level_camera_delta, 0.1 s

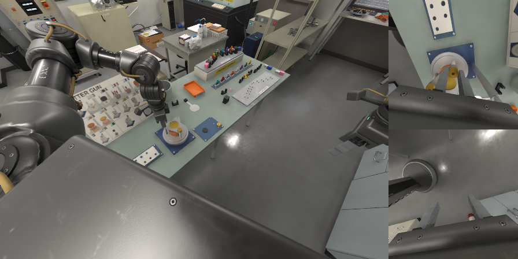R 459 363 191, 0 100 0, 80 0 60, 69. L -160 532 405, 0 100 -1, -31 0 95, 23. Base. Camera 1544, 0 82 57, 100 0 0

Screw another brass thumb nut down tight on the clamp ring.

R500500500 L500504500500500500490 B500500500
